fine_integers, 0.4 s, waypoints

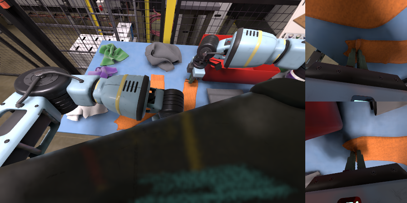R 471 -343 15, 0 0 -100, -93 37 0, 7. L 277 -111 15, -1 -1 -100, 20 -98 1, 7. Base. Head -17 63. Camera 174 -19 489, 43 -14 -89, -30 -95 0
47115,-34274,1483,-17621,25973,54,722,27679,-11085,1458,31124,3217,-121,737,0,0,0,-3017,10994

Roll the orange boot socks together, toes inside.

47148,-34269,1829,-17624,25979,63,223,27727,-11116,1808,31146,3224,-140,132,-15,-17,0,-3016,10987
